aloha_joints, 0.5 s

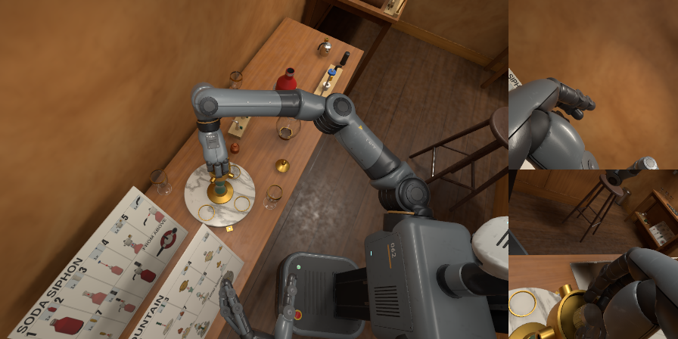R joints 93 65 -80 61 140 -98 -89, 605 -290 254, 0 0 -100, -33 94 0, 28, tips 16 24 123, 25 69 125, 6 69 124, -13 41 66. L joints 31 49 7 130 -114 50 -76, 476 54 496, 20 -98 7, -98 -20 -2, 96, tips 17 13 122, 29 -106 123, 6 -107 125, -18 -107 121. Torso joints 604. Base. Camera 537 85 1012, -5 -44 -90, -99 -10 10
[0.547, 0.859, 0.118, 2.266, -1.985, 0.865, -1.333, 1.00, 0.017, 0.013, 0.122, 0.029, -0.106, 0.123, 0.006, -0.107, 0.125, -0.018, -0.107, 0.121, 1.615, 1.135, -1.402, 1.060, 2.447, -1.710, -1.559, 0.29, 0.016, 0.024, 0.123, 0.025, 0.069, 0.125, 0.006, 0.069, 0.124, -0.013, 0.041, 0.066, 0.604, 0.000, 0.000, 0.000]

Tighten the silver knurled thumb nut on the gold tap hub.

[0.548, 0.859, 0.119, 2.269, -1.987, 0.867, -1.329, 1.00, 0.017, 0.013, 0.122, 0.029, -0.106, 0.124, 0.006, -0.107, 0.125, -0.018, -0.107, 0.121, 1.629, 1.293, -1.449, 1.283, 2.448, -1.456, -1.284, 0.07, 0.017, 0.032, 0.122, 0.025, 0.063, 0.124, 0.006, 0.062, 0.125, -0.013, 0.041, 0.066, 0.605, 0.000, 0.000, 0.000]
